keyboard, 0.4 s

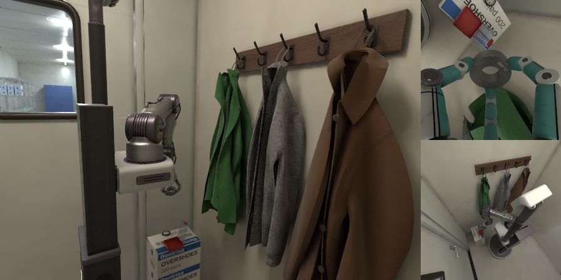R -183 444 1116, 4 91 42, 64 -35 69, 42, tips 0 -28 122, 25 14 122, -23 13 122. Camera 1349, 1 16 99, 100 -3 0

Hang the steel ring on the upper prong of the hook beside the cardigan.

> a1 r37 x14
